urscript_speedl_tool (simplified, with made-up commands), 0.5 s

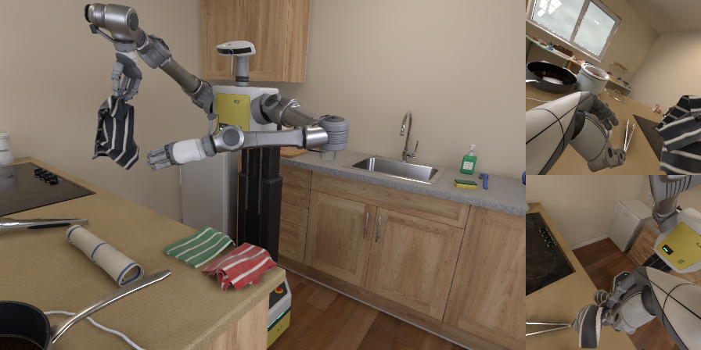R -476 57 1059, -25 91 -32, 15 36 92, 0, tips 18 45 132, 24 60 135, 7 60 134, -11 56 132. L -307 230 935, -77 41 49, 54 0 84, 42, tips 14 -22 134, 25 -80 135, 7 -80 135, -11 -81 131. Base. Camera 1400, 1 28 96, 100 -4 0

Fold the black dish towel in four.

right: speedl(in_tool([-0.006, -0.003, -0.001, -0.04, -0.01, 0.65]), a=5)
right: rq_move(255)
right: set_thumb([0.000, 0.000, 0.000])
right: set_index([0.000, 0.000, 0.000])
right: set_middle([0.000, 0.000, 0.000])
right: set_ring([0.000, 0.000, 0.000])
left: speedl(in_tool([0.000, 0.000, 0.000, 0.00, 0.00, 0.00]), a=5)
left: rq_move(152)
left: set_thumb([0.000, 0.000, 0.000])
left: set_index([0.000, 0.000, 0.000])
left: set_middle([0.000, 0.000, 0.000])
left: set_ring([0.000, 0.000, 0.000])
set_base([0.000, 0.000, 0.000])
